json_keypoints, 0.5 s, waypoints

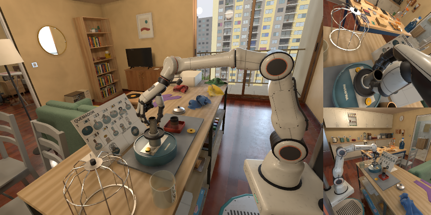R 664 -53 1036, 0 3 -100, 89 45 1, 38, tips 21 37 177, 34 96 178, 9 96 178, -15 61 79, -31 59 72. Camera 455 656 1426, 20 -89 -40, -98 -18 -8
{"arm": {"points": [664.5, -56.8, 1155.6, 638.6, -66.2, 1035.3, 690.4, -40.0, 1036.1], "thumb": [20.9, 36.6, 177.2], "index": [33.8, 95.8, 178.5], "middle": [8.6, 96.1, 178.4], "ring": [-14.6, 60.8, 79.4], "little": [-31.2, 59.3, 72.2]}}

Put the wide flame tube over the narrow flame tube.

{"arm": {"points": [667.0, -67.0, 1205.4, 620.8, -86.8, 1084.7, 713.3, -39.9, 1086.1], "thumb": [20.8, 13.7, 176.3], "index": [33.8, 118.6, 177.5], "middle": [8.6, 119.4, 177.4], "ring": [-14.2, 56.7, 91.0], "little": [-30.1, 56.5, 81.6]}}
